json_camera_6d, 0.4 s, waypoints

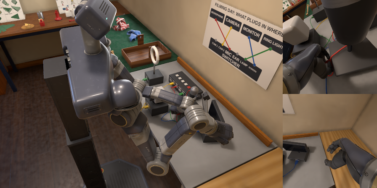R 321 165 850, 11 40 91, 97 15 -18, 29, tips 15 25 124, 23 69 126, 6 69 125, -10 40 66, -21 39 60. L 255 135 1321, 25 70 67, 50 50 -71, 0, tips 15 -35 106, 18 -57 107, 6 -44 67, -10 -42 59, -22 -41 53. Base. Camera 1011, -1 -75 -67
{"right": {"position": [0.321, 0.165, 0.850], "rotation": [0.211, -0.906, 0.368, 0.971, 0.151, -0.184], "gripper": 0.029, "thumb": [0.015, 0.025, 0.124], "index": [0.023, 0.069, 0.126], "middle": [0.006, 0.069, 0.125], "ring": [-0.010, 0.040, 0.066], "little": [-0.021, 0.039, 0.060]}, "left": {"position": [0.255, 0.135, 1.321], "rotation": [0.827, -0.513, 0.231, 0.505, 0.496, -0.706], "gripper": 0.000, "thumb": [0.015, -0.035, 0.106], "index": [0.018, -0.057, 0.107], "middle": [0.006, -0.044, 0.067], "ring": [-0.010, -0.042, 0.059], "little": [-0.022, -0.041, 0.053]}, "base": [0.000, 0.000, 0.000]}

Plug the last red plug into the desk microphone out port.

{"right": {"position": [0.321, 0.166, 0.849], "rotation": [0.211, -0.906, 0.368, 0.971, 0.151, -0.185], "gripper": 0.029, "thumb": [0.014, 0.024, 0.124], "index": [0.023, 0.068, 0.126], "middle": [0.006, 0.069, 0.125], "ring": [-0.010, 0.040, 0.066], "little": [-0.021, 0.039, 0.060]}, "left": {"position": [0.255, 0.134, 1.321], "rotation": [0.824, -0.517, 0.231, 0.509, 0.499, -0.701], "gripper": 0.012, "thumb": [0.018, -0.028, 0.107], "index": [0.017, -0.066, 0.108], "middle": [0.006, -0.044, 0.073], "ring": [-0.010, -0.041, 0.065], "little": [-0.021, -0.039, 0.058]}, "base": [0.000, 0.000, 0.000]}
